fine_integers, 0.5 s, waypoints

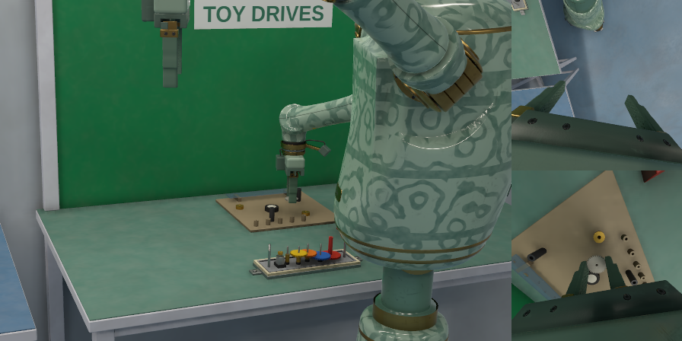R 176 -662 857, 0 0 -100, -6 100 0, 31. L 443 241 1336, 0 0 -100, 0 100 0, 110. Base. Camera 367 1529 1550, -4 -96 -27, -100 3 3
17568,-66213,85696,907,-31352,70,3115,44317,24098,133607,32,-31378,2,11000,0,0,0

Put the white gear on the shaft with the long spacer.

19486,-47382,88942,894,-31371,-69,2130,44332,24123,133597,33,-31380,8,11000,3,10,3
